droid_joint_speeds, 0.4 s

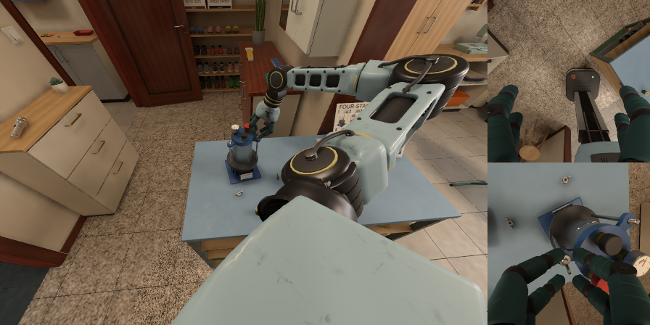R joints 58 117 -72 109 109 -63 -35, 332 -537 265, 23 10 -97, 88 40 26, 8, tips 18 -12 131, 19 12 131, -19 12 131, -19 -12 132. L joints 153 30 -127 82 -40 101 -51, 440 182 560, 0 0 -100, 0 -100 0, 112, tips 19 66 131, 19 -66 131, -19 -66 131, -19 66 131. Torso joints 800. Base. Head -57 50. Camera 95 -66 696, 35 -54 -77, -83 -55 0

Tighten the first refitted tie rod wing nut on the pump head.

[-0.10, 0.00, 0.02, 0.00, 0.02, 0.08, 1.67, 0.92, 0.000, 0.000, 0.000, 0.000, 0.000, 0.000, 0.000, 0.000, 0.000, 0.000, 0.000, 0.000, 0.00, 0.00, 0.00, -0.01, 0.00, 0.01, 0.00, 0.00, 0.000, 0.000, 0.000, 0.000, 0.000, 0.000, 0.000, 0.000, 0.000, 0.000, 0.000, 0.000, -0.002, 0.000, 0.000, 0.000, 0.00, 0.00]
